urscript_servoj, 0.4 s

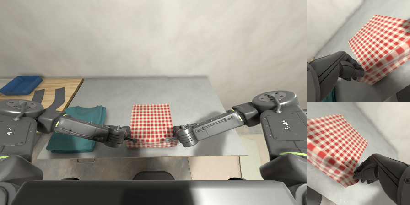R joints 79 40 -129 130 23 -72 113, 342 -128 919, -19 -1 -98, 98 1 -19, 0, tips 13 35 106, 18 44 106, 6 45 107, -10 38 102, -24 40 92. L joints 75 47 -126 131 21 -71 109, 339 149 920, -19 -1 -98, -98 -2 19, 0, tips 12 -36 105, 18 -44 106, 4 -43 106, -11 -38 102, -23 -40 92. Torso joints 868. Base. Head 0 52. Camera 129 0 1531, 61 0 -79, 0 -100 0
servoj([1.3763, 0.6923, -2.2536, 2.2627, 0.4048, -1.2479, 1.9753]) # right
rq_move(255) # right
set_thumb([0.013, 0.035, 0.106]) # right
set_index([0.018, 0.044, 0.106]) # right
set_middle([0.006, 0.045, 0.107]) # right
set_ring([-0.010, 0.038, 0.102]) # right
set_little([-0.024, 0.040, 0.092]) # right
servoj([1.3111, 0.8151, -2.1934, 2.2880, 0.3579, -1.2408, 1.9033]) # left
rq_move(255) # left
set_thumb([0.012, -0.036, 0.105]) # left
set_index([0.018, -0.044, 0.106]) # left
set_middle([0.004, -0.043, 0.106]) # left
set_ring([-0.011, -0.038, 0.102]) # left
set_little([-0.023, -0.040, 0.092]) # left
set_torso([0.868])
set_base([0.000, 0.000, 0.0000])
set_head([-0.0003, 0.9063])

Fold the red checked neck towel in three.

servoj([1.3499, 0.6466, -2.2426, 2.0931, 0.3234, -1.1722, 1.9759]) # right
set_thumb([0.017, 0.074, 0.084]) # right
set_index([0.016, 0.023, 0.095]) # right
set_middle([0.004, 0.031, 0.100]) # right
servoj([1.2937, 0.7724, -2.1849, 2.1197, 0.2723, -1.1499, 1.9125]) # left
set_thumb([0.017, -0.074, 0.084]) # left
set_index([0.015, -0.021, 0.094]) # left
set_middle([0.004, -0.030, 0.100]) # left
set_torso([0.867])
set_base([0.000, 0.000, -0.0001])
